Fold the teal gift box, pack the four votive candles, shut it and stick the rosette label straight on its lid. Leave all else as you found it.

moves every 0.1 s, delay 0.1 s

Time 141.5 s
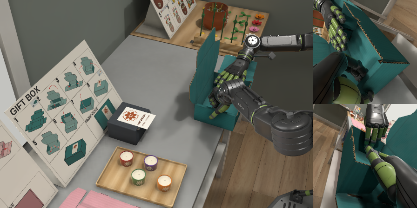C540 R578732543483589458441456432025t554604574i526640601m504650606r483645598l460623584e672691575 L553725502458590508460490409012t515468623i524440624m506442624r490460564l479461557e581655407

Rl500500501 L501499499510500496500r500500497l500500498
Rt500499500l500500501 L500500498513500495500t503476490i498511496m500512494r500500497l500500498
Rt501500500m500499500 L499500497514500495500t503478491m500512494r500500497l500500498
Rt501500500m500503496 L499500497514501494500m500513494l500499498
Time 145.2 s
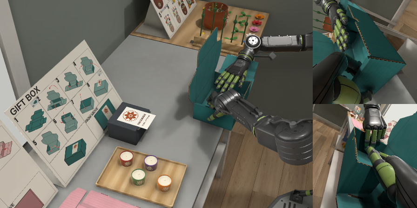C540 R578732543483589458441456432024t551606574i526641601m504650606r483645598l460623586e671691575 L552728502461589523456504410008t514466624i523443624m506443624r490459560l478461558e583660404

R499463503501500501500t503499500l500500499 L500503499500500497500t504475489r500499498
R502460506502500502500t503499500 L502502499500500498500t503474489i498510497m499510495r500499498l501499498
R504463514505499505500t503499500 L500502494r500499498l500500498
R504468524509498509500e507483517 L497502487m499510496l500500498
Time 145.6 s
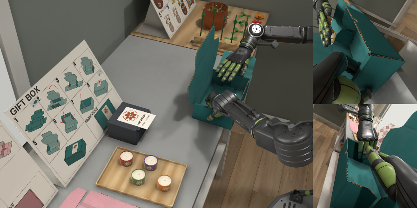C540 R578717545481590460442457431026t554604574i526641601m504650606r483645598l460622585e673687580 L551728503464590524456506410004t515464623i522445624m506445623r490457558l479459555e583661404

R505474531511497511500 L493502481t503476489i499511495l500500498
R505478533511497511500 L492502480m500511495r500500499l500499498
R505480533512497512500 L492502480
R505481533512497512500 L492502479
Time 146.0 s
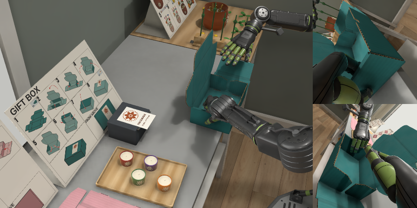C540 R580707560467591474452461422026t556604574i526641601m504650606r483645598l460622585e678681587 L548728496464590524456506410004t515463623i523445624m507444624r490457556l478459552e585662400

R505481533512497512500 L493502480
R505481533512497512500 L492502480e503499491
R504486524509498509500 L492502480
R502493510504499504500 L492502479
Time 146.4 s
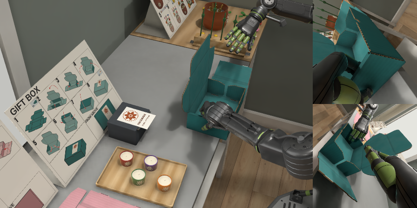C540 R581699575452587489461468414026t556604574i526641601m504650606r483645598l460622585e683677591 L544728488464590524456506410004t515463623i523445624m507444624r490457556l478459552e586662395

R501498501 L494502484
L498502491
hold
hold
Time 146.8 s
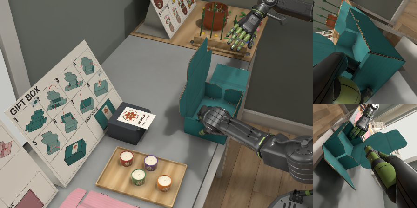C540 R582698576450586490462469413026t556604574i526641601m504650606r483645598l460622585e684676591 L542728484464590524456506410004t515463623i523444624m507444624r490457556l478459552e587662392

hold
Rt504497502i500501499
Rt520479513i500492508m501496503r500489510l500498503
Rt520450532i499481516m501481513r502444523l503475517
Rt496423544i498472520m502468516r506406499l512434512
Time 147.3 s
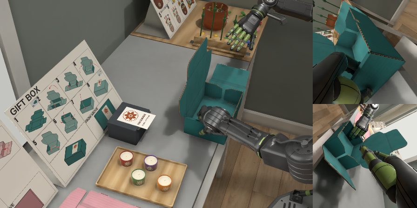C540 R582698576450586490462469413034t569592581i526636605m505646610r483637605l461621587e684676591 L542728484464590524456506410004t515463623i523445624m507444624r490457556l478459552e587662392

Rt452411537m501467512r507415457l517423480
Rt443433518i499484508r504456448l512448458
Rt462464503m500489502l509484465
Rt486484497m500495500
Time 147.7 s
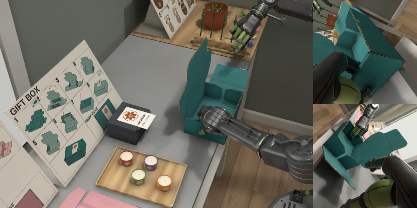C540 R582698576450586490462469413096t527497626i524609623m506611625r490540571l477539568e684676591 L542728484464590524456506410004t515463623i523445624m507444624r490457556l478459552e587662392

Rt492497499i500497501m500496500r500500497l501500496
R508506502501500500500t494503501m500497500l501500498 Lt502477490m498512494l500500499
R520517506502501499500t496511502i500496501m500495500r500500497l501500498
R527525508t499503501i500496501m500498500r501500500
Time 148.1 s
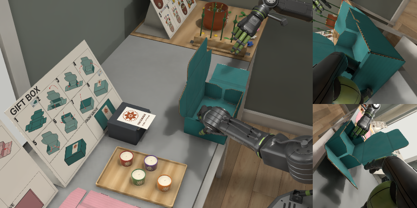C540 R584700577451587492462470413096t516492624i524604625m506605626r490540566l479539560e685676592 L542728484464590524456506410004t515463623i523445624m506444624r490457556l478459551e587662392

R527526508502501499500t500506501i500493501m500496500r500500499l500501498
R520528504503501499500t500495499i500499500m500499500r500500501l500500501
R509529498503501499500i500502500l500500501e508504498
R502530494504500498500
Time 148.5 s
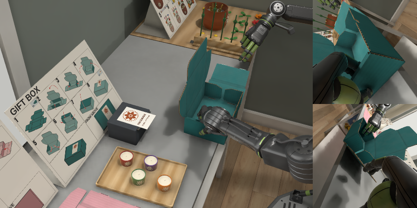C540 R593713580452588495460473412090t515495625i524600626m506601625r490540565l479539559e696678592 L542728484464590524456506410004t515463623i523445624m505445624r490457556l478459551e587662392

R499529494504500498500
R496517488500500500500
R493499480494500503500
R490486477489500505500
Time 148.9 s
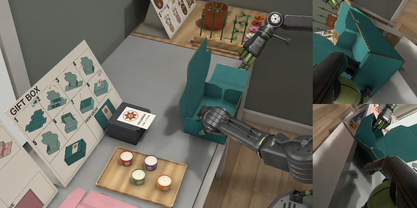C540 R592722576453588497459475412095t515492624i524602626m506602625r490540566l478539560e696682590 L542728484464590524456506410004t515463623i523445624m505445624r490457556l478459551e587662392

R489483477486500506500t500501500i500501500m500499500
R487482478486500507500t500503501
R484483479487500506500t500508501i500498500m500496500r500500498l500500498
R482484479490500504500t500512502i500496501m500494500r500500497l501500497
